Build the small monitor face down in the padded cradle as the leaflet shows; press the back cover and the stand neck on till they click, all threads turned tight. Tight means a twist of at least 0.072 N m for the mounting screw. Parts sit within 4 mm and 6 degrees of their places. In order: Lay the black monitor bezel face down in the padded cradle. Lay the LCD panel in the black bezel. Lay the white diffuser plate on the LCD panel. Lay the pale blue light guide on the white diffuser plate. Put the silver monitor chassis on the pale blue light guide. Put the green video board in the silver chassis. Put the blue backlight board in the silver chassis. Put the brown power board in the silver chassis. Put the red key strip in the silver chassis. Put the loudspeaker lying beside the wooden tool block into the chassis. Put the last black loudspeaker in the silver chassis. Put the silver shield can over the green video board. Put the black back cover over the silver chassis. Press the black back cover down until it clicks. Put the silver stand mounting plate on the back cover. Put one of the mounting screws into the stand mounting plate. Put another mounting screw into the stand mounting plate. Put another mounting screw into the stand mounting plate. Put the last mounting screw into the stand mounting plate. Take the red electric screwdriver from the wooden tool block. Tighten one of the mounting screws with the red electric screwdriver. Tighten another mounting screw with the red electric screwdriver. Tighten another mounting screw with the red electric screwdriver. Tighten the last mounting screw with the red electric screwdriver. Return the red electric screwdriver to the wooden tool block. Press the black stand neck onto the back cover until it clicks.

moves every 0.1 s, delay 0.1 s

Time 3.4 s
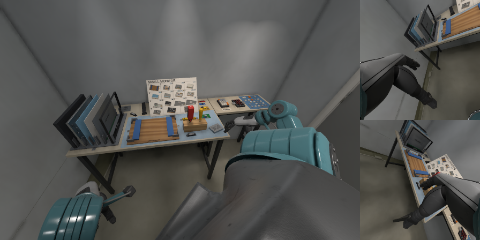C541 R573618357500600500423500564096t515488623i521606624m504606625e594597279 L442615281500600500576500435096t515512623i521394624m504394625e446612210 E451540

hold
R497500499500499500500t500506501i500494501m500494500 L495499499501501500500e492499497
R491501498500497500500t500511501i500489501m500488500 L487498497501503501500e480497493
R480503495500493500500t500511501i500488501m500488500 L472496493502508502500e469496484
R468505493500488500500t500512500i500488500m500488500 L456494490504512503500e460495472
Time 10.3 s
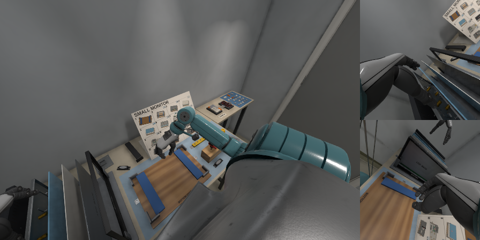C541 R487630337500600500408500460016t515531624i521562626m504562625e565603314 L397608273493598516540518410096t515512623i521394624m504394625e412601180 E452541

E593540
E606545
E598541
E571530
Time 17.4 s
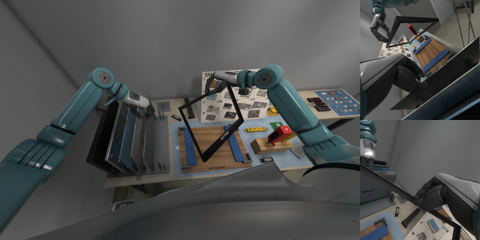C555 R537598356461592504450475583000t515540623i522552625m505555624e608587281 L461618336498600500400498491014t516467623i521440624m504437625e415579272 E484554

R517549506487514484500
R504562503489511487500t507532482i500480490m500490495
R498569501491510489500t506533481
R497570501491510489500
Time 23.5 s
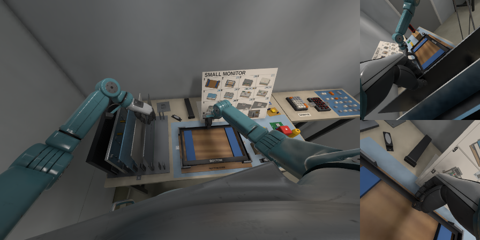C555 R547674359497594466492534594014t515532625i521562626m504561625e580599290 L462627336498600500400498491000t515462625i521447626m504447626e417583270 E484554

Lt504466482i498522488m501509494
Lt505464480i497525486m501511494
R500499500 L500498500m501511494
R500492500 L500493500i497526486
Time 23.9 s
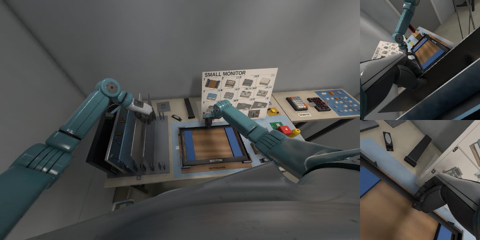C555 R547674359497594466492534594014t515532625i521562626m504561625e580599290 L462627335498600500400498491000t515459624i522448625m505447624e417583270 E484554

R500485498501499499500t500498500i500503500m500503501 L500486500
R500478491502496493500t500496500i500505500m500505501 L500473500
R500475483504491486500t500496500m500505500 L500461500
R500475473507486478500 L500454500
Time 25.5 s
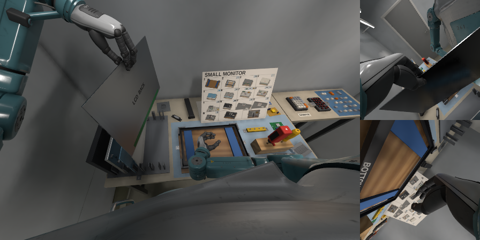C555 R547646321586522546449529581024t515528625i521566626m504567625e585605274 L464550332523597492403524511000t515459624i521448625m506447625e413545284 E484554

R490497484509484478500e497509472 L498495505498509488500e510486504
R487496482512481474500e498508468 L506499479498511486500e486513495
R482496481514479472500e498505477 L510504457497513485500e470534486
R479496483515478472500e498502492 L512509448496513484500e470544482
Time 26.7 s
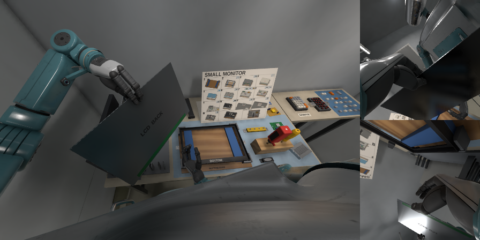C555 R514635304491421561430549553024t515528625i521566626m504567625e581609267 L471565311556577470432563538000t515459624i521448626m506446625e408566276 E484554

R463481490523479490500 L499500500
R469479493519483493500 Lt506467481m499513493
R479481497511490497500
R489486500505496499500 L500499500
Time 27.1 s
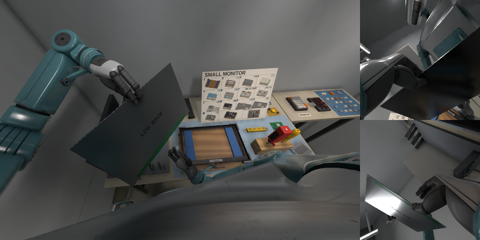C555 R498627298465410525422543545024t515528625i521566626m504567625e578606277 L471565311555577469432564537000t515458623i521448626m506446625e408566276 E484554

R496491501
R499496501
hold
hold
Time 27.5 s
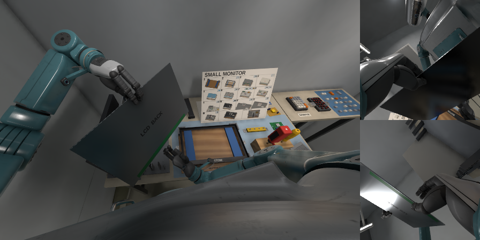C555 R495623298463409520421542544024t515528625i521566626m504567625e578605280 L471565311555577469432563537000t515458623i521448626m505446625e408566276 E484554

R497497502
R493494505501501501500e494499505
R488489508503503502500e490500506
R485485509503504503500e489500506
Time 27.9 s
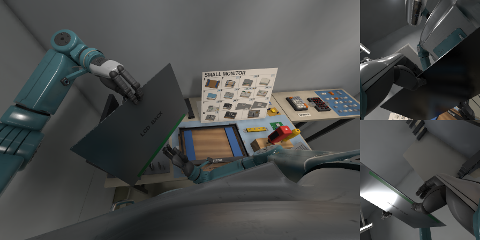C555 R493622299464409520421541545024t515528625i521566626m504567625e577605281 L471565311555577469432563537000t515458623i521448626m505446625e408566276 E484554

R487482507502502502500e495498506
R491482505
R495485503
R497489502
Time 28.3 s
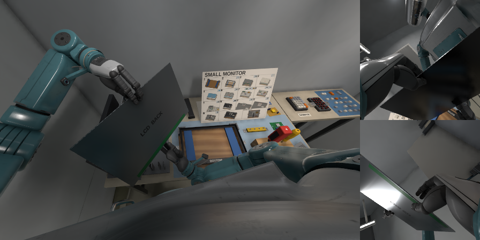C555 R488615302467407518421537549024t515528625i521566626m504567625e575604283 L471565311555577469432563537000t515458623i521448626m505446625e408566276 E484554

hold
hold
R500500500
Rt500506500i500494500m500495500
hold
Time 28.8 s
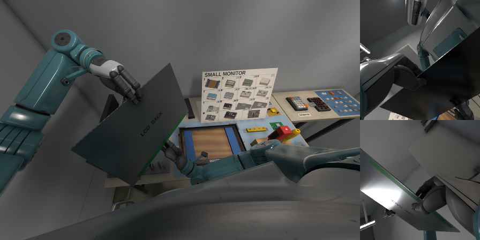C555 R487612302467407518421538549024t515528625i521566626m504567625e576603284 L471565311555577469432563537000t515458623i521448626m505446625e408566276 E484554

Rt500506500i500494500
Rt500505500i500494500m500495500
Rt500505500i500494500m500495500
Rt500505500i500494500m500495500 Lt507467482
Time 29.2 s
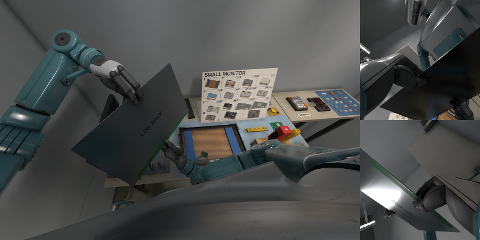C555 R487612302467407518421538549011t515534625i521560626m504561625e576603284 L471565311555577469432563537000t515458623i521448626m505446625e408566276 E484554

Rt500505500i500493500m500495500
Rt500505500m500495500
Rt500502500i500497499m500495500
Rt500503499i500495499m501500500
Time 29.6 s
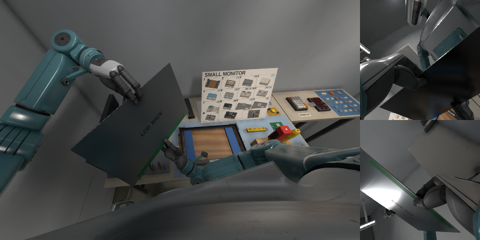C555 R487612302467407518421538549001t515539625i521554627m504555625e576603284 L471565311555577469432564537000t515459623i521448626m505446625e408566276 E484554

Rt501518493i499487495m501497497
Rt503532485i498480491m501492495
Rt505540478i497473486m500488494
Rt505538479 L500500500t503483493i499514494m500507497
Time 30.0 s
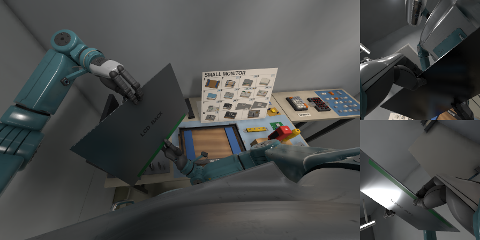C555 R487612302467407518421538548000t515540625i521552626m505553624e576603284 L471565311555577469432563537000t515459623i521448626m505446625e408566276 E484554

Ri497473485 Lt501500500i500501500m500501500
Rm502490494 Lt500501500i499499500m500499500
Lt500501500i498498500m500498500
Lt500501499i499498499m500498499
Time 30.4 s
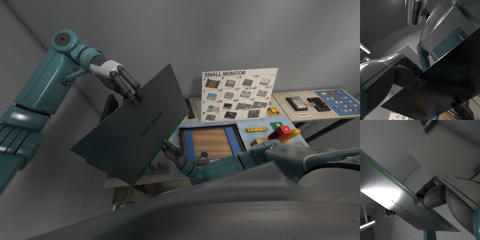C555 R487612302467407518421538548000t515540625i521551626m502552624e576603284 L471565311556577469432564537000t516461624i522446626m505445626e408566276 E484554

Lt500502499i500497499m500497499
Lt500509500i500490500m500492500
Lt500511500
Lt500509501i500493500
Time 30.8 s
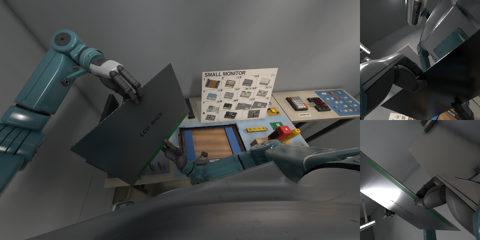C555 R487612302467407518421538548000t515541624i521551626m503553624e576603284 L471565311556577469433564537007t515464623i521443625m505441625e408566276 E484554

hold
L500498500
L498493501
R503501499499502500500 L495486502t500499500
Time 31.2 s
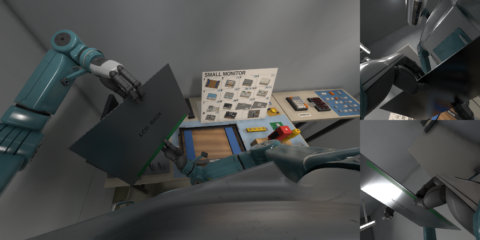C555 R487612302467407518421538548000t515540624i521551626m503553624e576603284 L470565311556577469432564537023t515474624i521436625m505436626e408566276 E484554

R509504498496506499500 L491478504t500498500
R520510496491512496500 L489488508501497504500t500497500
R532517495485518494500 L488513513503492511500e490490498
R542523493481523493500 L486537517504487516500e486497493
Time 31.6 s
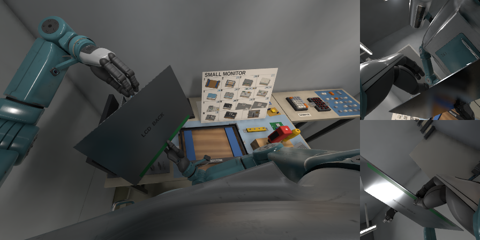C555 R491614302466410527427543553000t515540625i521551626m503553624e579604280 L467559313555578470431562536022t515472624i521436625m505436626e408562277 E484554

R547525492478525491500 L485549520504485519500e487502491
R550526492477525489500 L485554521504484520500e489504491
R552527492477524488500 L486555522505484521500
R553527493476522487500 L485556522505484521500
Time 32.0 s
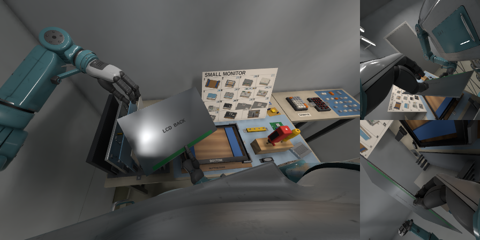C555 R511626300470429563454569556000t515540625i521551626m503553624e592605267 L461578322537591484411540523020t515471624i521436625m505436626e403562274 E484555

R553527493476520487500e526489484 L486556522505484521500
R553527494476518486500e525486490 L486556522505484521500
R554527495476516486500t506539478m501491496e525483494 L487555522505484520500
R551526496478513487500 L490545517504488516500
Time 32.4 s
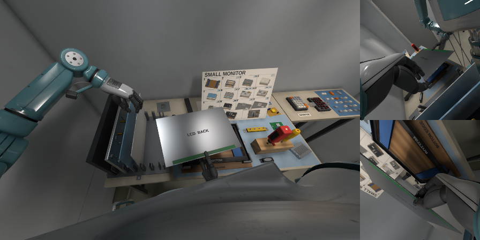C555 R533639299481462591485592535000t515540625i521551626m503553624e603600259 L453602332510599495401510503020t515471624i521436625m505436626e402565272 E484555

R544526496481510489500 L494530509503493509500
R531522497486507493500 L498516503
R514516499
R504510500 L500501500500500500500
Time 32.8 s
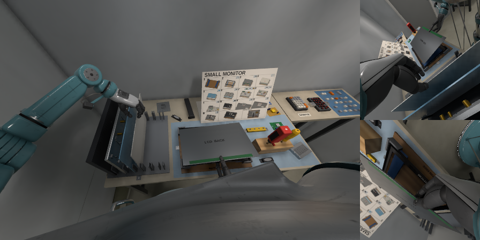C555 R552651297492492599504600508000t515540625i521552626m503553624e610594258 L450616336495600500401495491020t515471624i521436625m505436626e403568272 E484554

R500504500501500500500
hold
hold
hold
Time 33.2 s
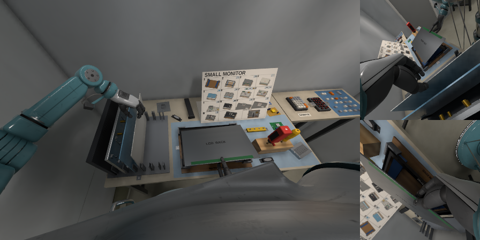C555 R553654297492494600505600506000t515540625i521552626m503553624e610594258 L450617336495600499401495491020t515471624i521436625m505436626e403568272 E484554

hold
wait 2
R499503500501501501500
R499508500501502501500
R499512500500502501500
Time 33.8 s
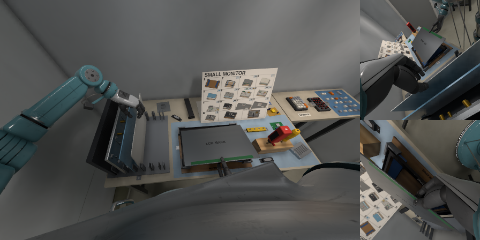C555 R553654297493494600504600506000t515540625i521552626m503553624e610594258 L450617336495600500401495491020t515471624i521436625m505436626e403568272 E484554

R499514500
R500514500
R500511500501499501500
R500506500501497501500
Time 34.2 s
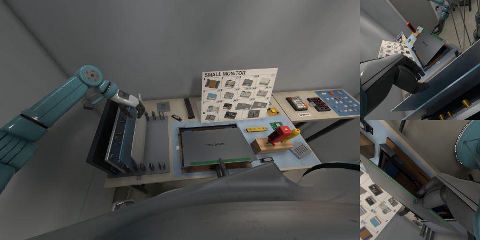C555 R553660297495494600504600506000t515540625i521552626m503553624e607597257 L450617336495600500401495491020t515471624i521436625m505436626e403568272 E484554

R501502500501496501500
R501501500501497501500
R500503500501498502500
R500505500500499503500
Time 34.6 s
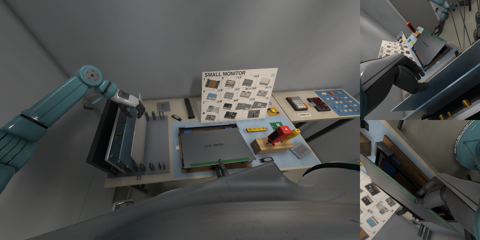C555 R553662297491494599502600506000t515540625i521552626m503553624e608596257 L450617336495600500401495491020t515471624i521436625m505436626e403568272 E484554

R500506500500499503500
R500506500501500503500
R499505500501500502500
R499503500
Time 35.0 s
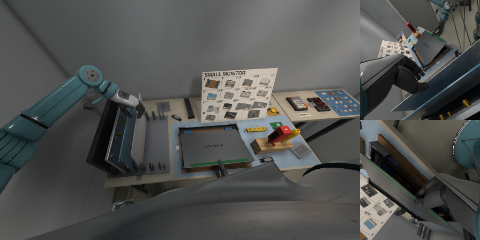C555 R553664297490494599498600506000t515540625i521552626m503553624e607597258 L450617336495600500401495491020t515471624i521436625m505436626e403568272 E484554

hold
hold
hold
R500500500497500500500
R500502500493501499500
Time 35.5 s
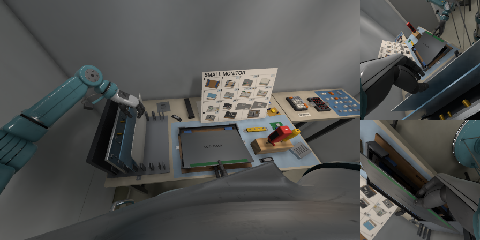C555 R553665297490494599497600506000t515540625i521552626m503553624e607597257 L450617336495600500401495491020t515471624i521436625m505436626e403568272 E484554

R500503499489501498500
R500505499485501498500
R500505499483501498500
R500506500483501498500
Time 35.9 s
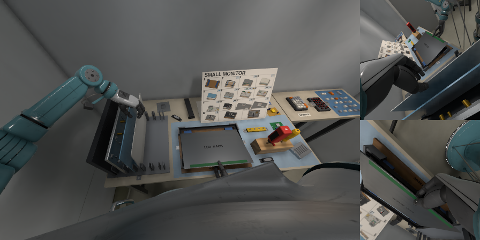C555 R553667297492510599499599490000t515540624i521552626m503553624e609595259 L450617336495600500401495491020t515471624i521436625m505436626e403568272 E484554

R500506499483501498500
R499505500483501498500
R500504500486500498500
R500503500490500498500t504529486i498478490m501492496
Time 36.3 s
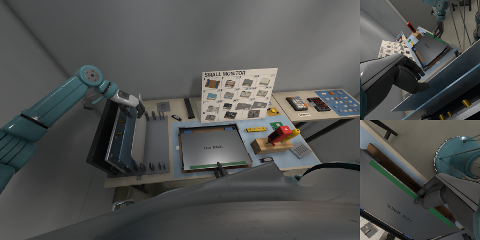C555 R553671296494534594502594466000t515542624i521553626m503554625e611592264 L450617336495600500401495491020t515471624i521436625m505436626e403568272 E484554

Rt501510496i499492497m501497498
Rt500499500i500500499m500501500
R500501499499500500500t500499500i500500499
Rt500499500i500501500m500502500
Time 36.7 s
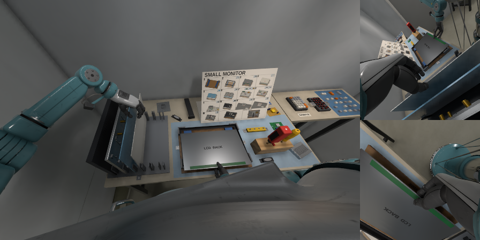C555 R553672296495542591503591458000t515540624i521554626m503555625e611592266 L450617336495600500401495491020t515471624i521436625m505436626e403568272 E484554

Rt500499499i500502500m500502499
Rt500496499i500507500m500506500
Rt500494499
Ri500505500m501503501
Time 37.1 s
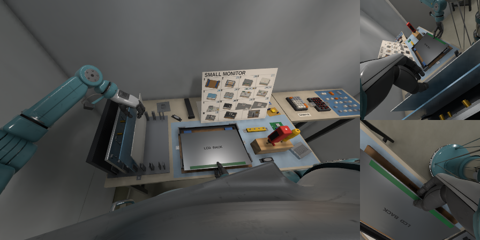C555 R553672296494543590503590457005t515537624i521556626m503557625e611592266 L450617336495600500401495491020t515471624i521436625m505436626e403568272 E484554

Rt500498500
Rt500500501i500500499
R501498496
R502497492500499500500i500499500
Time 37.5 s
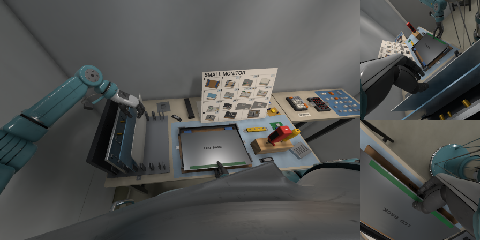C555 R553672296495543590503590457013t515533624i521561626m504560626e611592266 L450617336495600500401495491020t515471624i521436625m505436626e403568272 E484554

R503496488500498500500
R503494486500498500500
R502492491
R500491499
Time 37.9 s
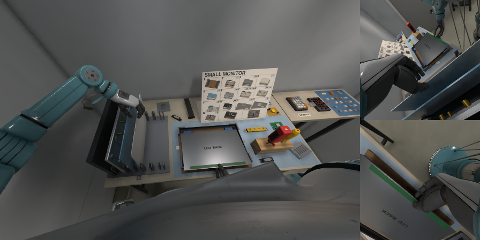C555 R554670292493543590504590457012t515533625i521560626m504560626e613590264 L450617336495600500401495491020t515471624i521436625m505436626e403568272 E484554

R499494507
R499497512
R499499515e499498511
R499499515
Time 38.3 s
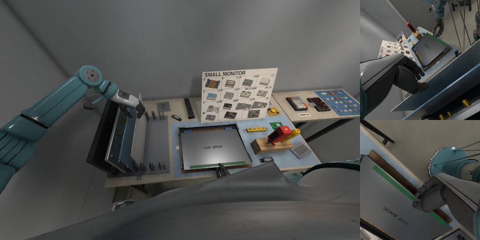C555 R554668293492543590504590457012t515533625i521560626m504560626e613589265 L450617336495600500401495491020t515471624i521436625m505436626e403568272 E484554

R499499513
R499499511
R499500509
R499500507
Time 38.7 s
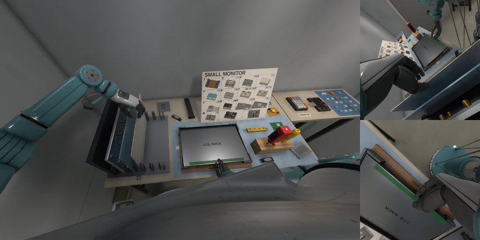C555 R553667299492543590504590457012t515533625i521560626m504560625e613588269 L450616336495600500401495491020t515471624i521436625m505436626e403568272 E484554

R499500504m500501500
hold
R500500500
hold
hold
